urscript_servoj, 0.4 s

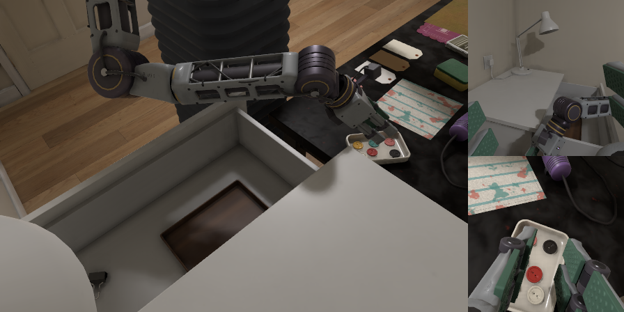R joints 29 29 -44 96 53 -58 160, 617 -26 93, 36 57 -74, 85 -53 0, 32. L joints 18 24 3 117 -81 74 -22, 540 136 446, 26 -96 -7, -90 -27 35, 112. Torso joints 378. Camera 881 -585 669, -55 36 -75, 63 77 -9
servoj([0.5079, 0.4975, -0.7600, 1.6714, 0.9331, -1.0047, 2.7884]) # right
rq_move(183) # right
servoj([0.3184, 0.4171, 0.0580, 2.0485, -1.4165, 1.2993, -0.3758]) # left
rq_move(0) # left
set_torso([0.378])

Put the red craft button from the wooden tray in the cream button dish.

servoj([0.5256, 0.5849, -0.6927, 1.8319, 0.9954, -1.1235, 2.8523]) # right
rq_move(59) # right
